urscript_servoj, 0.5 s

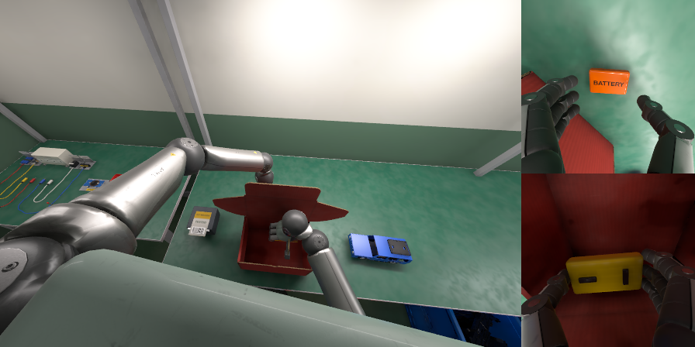R joints -5 5 -30 111 -26 -94 -41, 388 -33 848, 17 3 -99, -13 99 1, 95, tips 0 -60 145, 23 52 146, 0 53 147, -23 53 147. L joints 70 12 -112 62 -56 -1 -67, 534 75 784, -5 -7 -100, 87 -49 -1, 82, tips 0 51 145, 23 -49 147, 0 -49 147, -23 -49 147. Torso joints 861. Base. Head 12 52. Camera 128 16 1581, 60 13 -79, 21 -98 0
servoj([-0.0933, 0.0869, -0.5315, 1.9291, -0.4597, -1.6487, -0.7074]) # right
rq_move(63) # right
set_thumb([0.000, -0.060, 0.145]) # right
set_index([0.023, 0.052, 0.146]) # right
set_middle([0.000, 0.053, 0.147]) # right
set_ring([-0.023, 0.053, 0.147]) # right
servoj([1.2191, 0.2070, -1.9551, 1.0895, -0.9826, -0.0256, -1.1651]) # left
rq_move(89) # left
set_thumb([0.000, 0.051, 0.145]) # left
set_index([0.023, -0.049, 0.147]) # left
set_middle([0.000, -0.049, 0.147]) # left
set_ring([-0.023, -0.049, 0.147]) # left
set_torso([0.861])
set_base([0.000, 0.000, 0.0000])
set_head([0.2142, 0.9077])

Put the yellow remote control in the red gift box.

servoj([0.0025, 0.1796, -0.6272, 1.6760, -0.4140, -1.4010, -0.6424]) # right
rq_move(93) # right
set_thumb([0.000, -0.044, 0.145]) # right
set_index([0.023, 0.044, 0.147]) # right
set_middle([0.000, 0.045, 0.147]) # right
set_ring([-0.023, 0.045, 0.147]) # right
servoj([1.2192, 0.2080, -1.9549, 1.0920, -0.9825, -0.0268, -1.1642]) # left
rq_move(90) # left
set_thumb([0.000, 0.050, 0.145]) # left
set_base([0.000, 0.000, 0.0003])
